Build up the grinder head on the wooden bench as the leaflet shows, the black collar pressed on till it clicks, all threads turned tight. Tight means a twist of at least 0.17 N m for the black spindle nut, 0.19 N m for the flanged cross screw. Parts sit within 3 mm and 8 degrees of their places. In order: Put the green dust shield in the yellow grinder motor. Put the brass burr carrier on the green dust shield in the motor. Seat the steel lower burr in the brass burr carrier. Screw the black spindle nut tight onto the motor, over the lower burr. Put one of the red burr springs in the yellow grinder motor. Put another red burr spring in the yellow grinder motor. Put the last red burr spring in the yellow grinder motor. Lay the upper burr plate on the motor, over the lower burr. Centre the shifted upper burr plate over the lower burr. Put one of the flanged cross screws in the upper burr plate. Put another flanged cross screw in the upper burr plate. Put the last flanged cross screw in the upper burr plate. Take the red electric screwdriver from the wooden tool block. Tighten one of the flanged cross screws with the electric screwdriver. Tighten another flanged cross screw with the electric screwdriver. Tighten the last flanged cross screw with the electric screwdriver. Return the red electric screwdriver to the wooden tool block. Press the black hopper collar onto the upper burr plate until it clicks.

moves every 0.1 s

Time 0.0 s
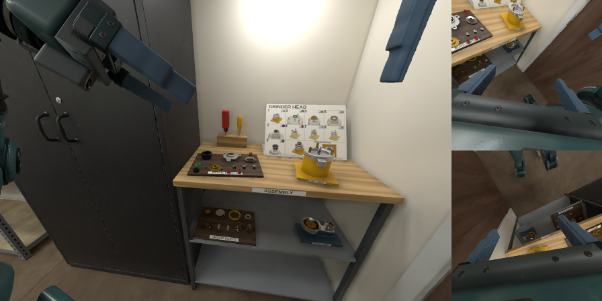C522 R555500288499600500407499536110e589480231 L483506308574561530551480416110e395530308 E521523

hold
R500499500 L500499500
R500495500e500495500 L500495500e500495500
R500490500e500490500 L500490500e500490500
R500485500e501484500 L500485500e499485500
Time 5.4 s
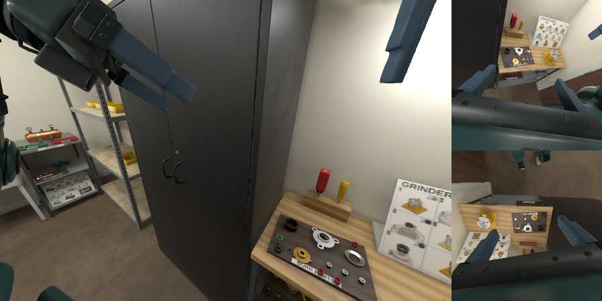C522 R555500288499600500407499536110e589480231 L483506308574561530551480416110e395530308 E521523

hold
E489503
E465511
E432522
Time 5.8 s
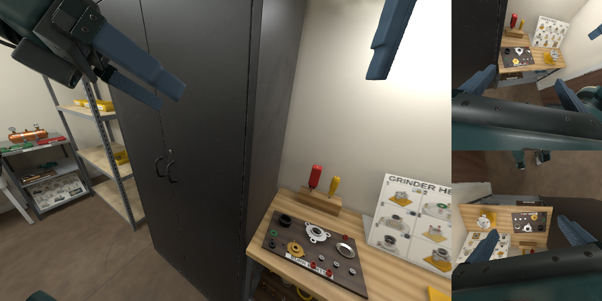C523 R551500292499600500404499529110e589480237 L477506306571561535556480420110e390529301 E517524

E398533
E372542
E358546
E358546
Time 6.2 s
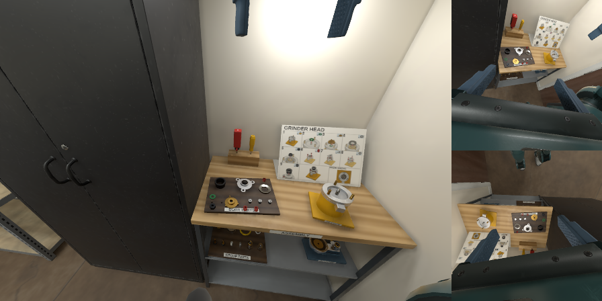C533 R513496310499600500402499478110e573476281 L442502286545561566589480458110e369526238 E487534

E371541
E398533
E434521
hold
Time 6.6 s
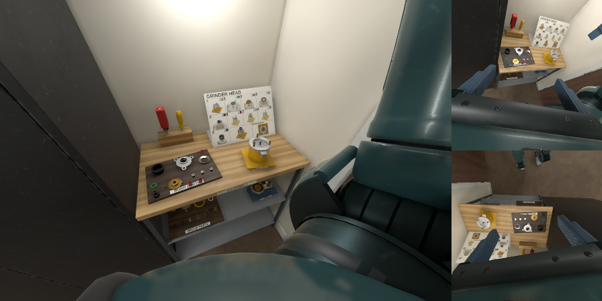C541 R479494309499600500420499440110e546474307 L424500259514561578598480498110e377523185 E463541

hold
hold
hold
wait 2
R499505501499504501500
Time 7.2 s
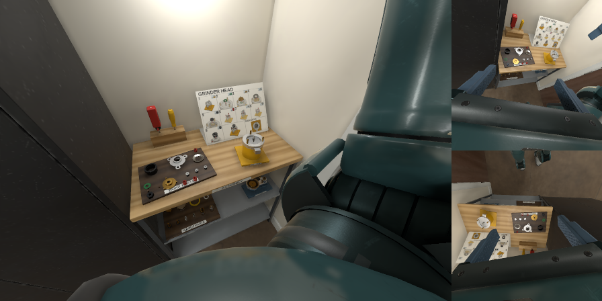C541 R477493309499600500422499438110e543474308 L423499256512561579598480500110e378523182 E462542

R497511503498508502500
R496517505496513503500
R494521507496516504500
R494524507495518505500
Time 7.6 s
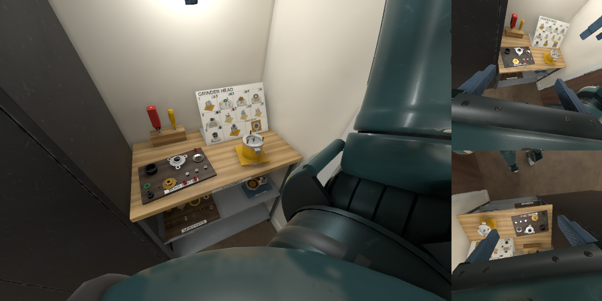C541 R475500311495600496412494452110e546475311 L423499256512561579598480500110e378523182 E462542

R493525507495519505500
R493525508495519505500
R493524508496519505500e511512514
R494524508496519505500e511516519
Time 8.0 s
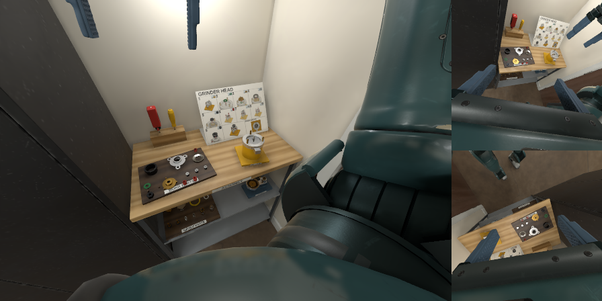C541 R472510314486599491404485478110e551479316 L423499256512560579598480500110e378523182 E462542

R494524508495519505500e511516517
R493524508495518505500e511514514
R493524508495518505500e510516515
R493524508496519505500
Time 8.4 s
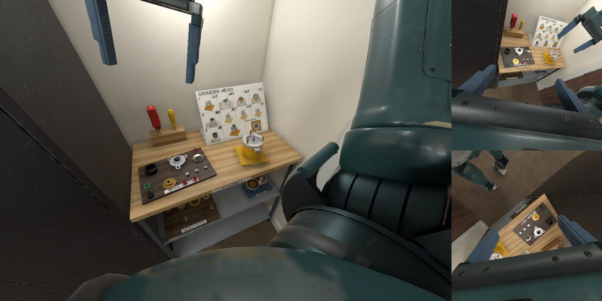C541 R470520317477597490403477506110e555486323 L423499256512560579598480500110e378523182 E462542

R493524509496519505500
R493524508495519505500
R493524508495518506500
R494524509495518505500
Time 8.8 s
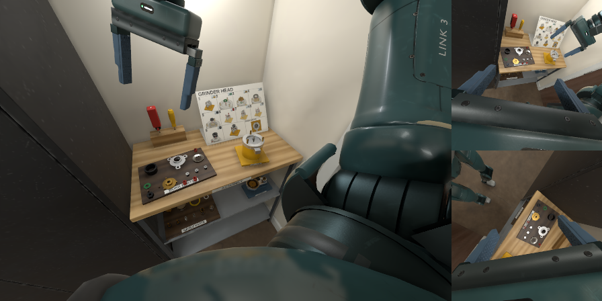C541 R467530321467594491410472533110e559490326 L423500256512560579598480500110e378523182 E462542

R494524509496519505500e507513509
R493524509496519505500
R493524509495519505500
R494524509495519505500
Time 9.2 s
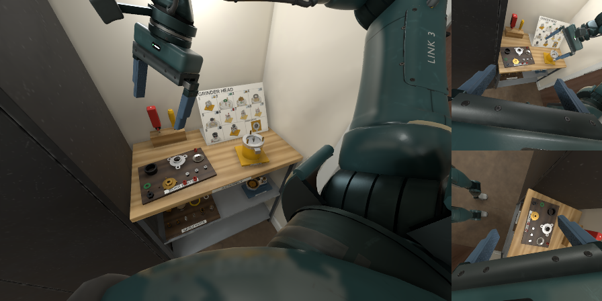C541 R464540324458591495425469558110e562494328 L423500256512561579598480500110e378523182 E462542

R494524510496519505500
R494523510496519505500e503511507
R494524510495519505500
R494524509495518505500e501513509
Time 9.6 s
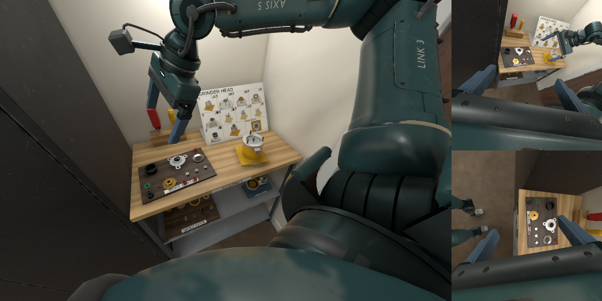C541 R461550328451587501446469578110e563498331 L423499256512561579598480500110e378523182 E462542

R494524510495518505500e500510507
R494524510496519505500e498508506
R495524510496519505500e497510507
R494524509495519505500e496512509
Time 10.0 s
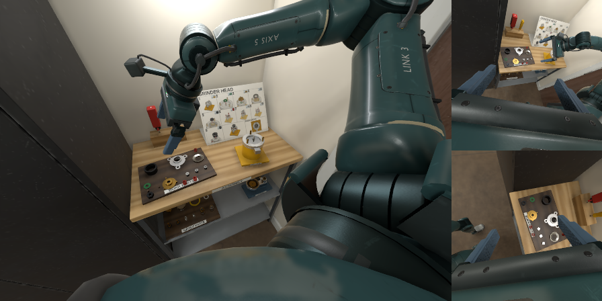C541 R459560332447584509470472591110e562502334 L423499256512561579598480500110e378523182 E462542

R494524510495519505500e494514510
R495524510495519505500e493515510
R495523510496519505500e493518511
R495524511496520505500
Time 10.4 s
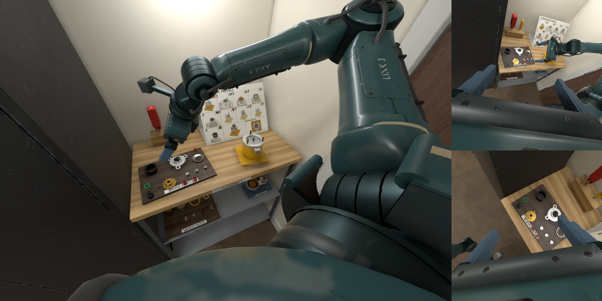C541 R457570336444581518498477597110e560508338 L423500256512561579598480500110e378523182 E462542

R495524511495520505500
R495523510495519506500
R495524510495519506500
R496525510496519505500
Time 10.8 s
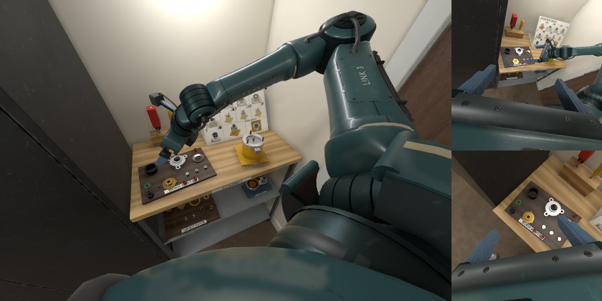C541 R455581340445579527526485595110e555513341 L423499256512561579598480500110e378523182 E462542

R495524511496519505500
R495524510495519505500
R496523509495518505500
R497521508496517505500e486513505
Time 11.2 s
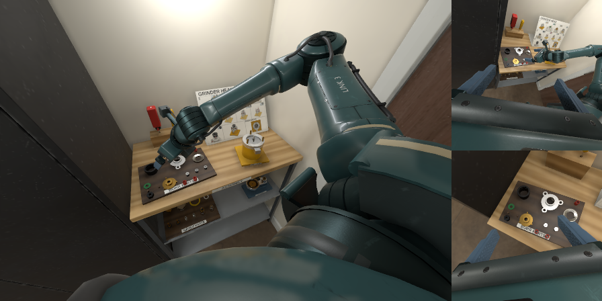C541 R453591344448577536551494586110e549521344 L423499256512561579598480500110e378523182 E462542

R497518508497514504500
R498513505497510503500
R499509504498507502500
R499504502499504501500
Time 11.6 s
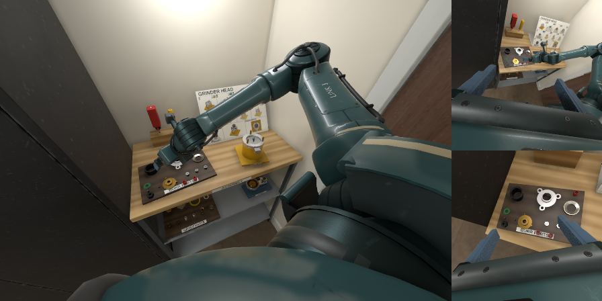C541 R452597347451577541564500577110e545524346 L423499256512561579598480500110e378523182 E462542

hold
hold
hold
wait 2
R491499500499498498500
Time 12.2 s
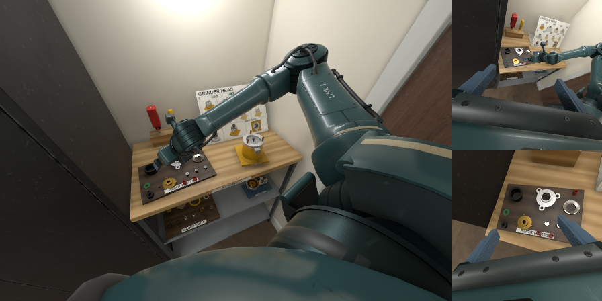C541 R452597347451577542565500576110e544525346 L423499256512561579598480500110e378523182 E462542

R480500500497497496460
R466507501496495494460
R456516502495494494460e454502496
R452525502495494494460e449508494
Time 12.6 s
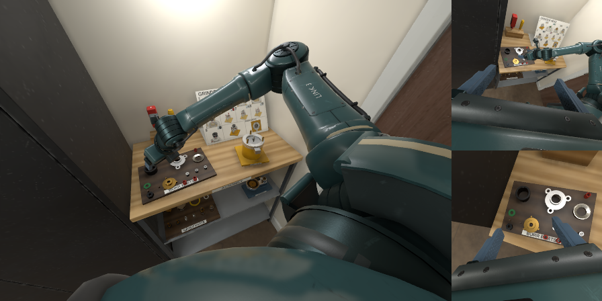C541 R439600347454582535560500580086e531524345 L423499256512561579598480500110e378523182 E462542

R453529502496495494460
R457534501496495494465
R460538502496496495500
R465542502497496496500
